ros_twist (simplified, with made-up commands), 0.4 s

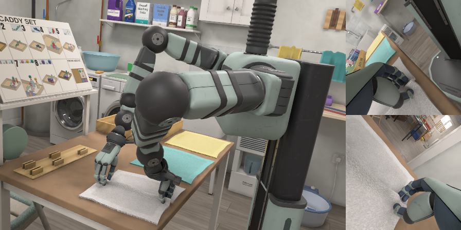R 454 10 13, 1 0 -100, 43 90 0, 16, tips 14 30 101, 19 60 104, 5 58 103, -8 34 52. L 266 92 14, -1 0 -100, 44 90 -1, 20, tips 14 -30 102, 18 -61 105, 3 -64 105, -10 -63 102. Base. Camera 309 889 480, -4 -97 -25, -99 1 12

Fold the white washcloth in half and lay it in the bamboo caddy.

right_twist: {linear: {x: 0.000, y: 0.000, z: 0.000}, angular: {x: 0.00, y: 0.00, z: 0.00}}
right_gripper: {position: 0.051}
right_thumb: {thumb_x: -0.002, thumb_y: -0.045, thumb_z: 0.003}
right_index: {index_x: 0.003, index_y: 0.023, index_z: 0.001}
right_middle: {middle_x: 0.001, middle_y: 0.023, middle_z: 0.005}
right_ring: {ring_x: 0.000, ring_y: 0.000, ring_z: 0.007}
left_twist: {linear: {x: 0.000, y: 0.000, z: 0.000}, angular: {x: 0.00, y: 0.00, z: 0.00}}
left_gripper: {position: 0.049}
left_thumb: {thumb_x: -0.002, thumb_y: 0.043, thumb_z: 0.004}
left_index: {index_x: 0.000, index_y: -0.020, index_z: 0.003}
left_middle: {middle_x: 0.000, middle_y: -0.011, middle_z: 0.003}
left_ring: {ring_x: 0.000, ring_y: -0.008, ring_z: 0.000}
cmd_vel: {linear: {x: 0.000, y: 0.000}, angular: {z: 0.000}}
